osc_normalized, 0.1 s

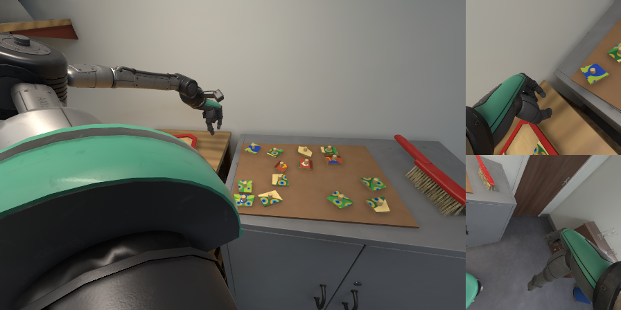R 320 -300 1205, 0 0 -100, 100 0 0, 96, tips 15 -12 123, 21 106 124, 4 106 125, -13 107 122, -28 104 102. L 329 691 992, 0 1 -100, -85 -53 0, 16, tips 15 -25 125, 15 -68 125, 7 -43 74, -10 -41 66, -22 -39 59. Base. Head 60 35. Camera 79 77 1357, 36 71 -60, 86 -50 -7

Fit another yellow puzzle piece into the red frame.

[0.000, 0.000, 0.000, 0.000, 0.000, 0.000, -1.00, 0.000, 0.000, 0.000, 0.000, 0.000, 0.000, 0.000, 0.000, 0.000, 0.000, 0.000, 0.000, 0.000, 0.000, 0.000, 0.110, -0.098, -0.001, 0.012, -0.006, -0.042, 0.68, 0.000, 0.000, 0.000, 0.000, 0.000, 0.000, 0.000, 0.000, 0.000, 0.000, 0.000, 0.000, 0.000, 0.000, 0.000, 0.000, 0.000, 0.000, 0.000, 0.000]
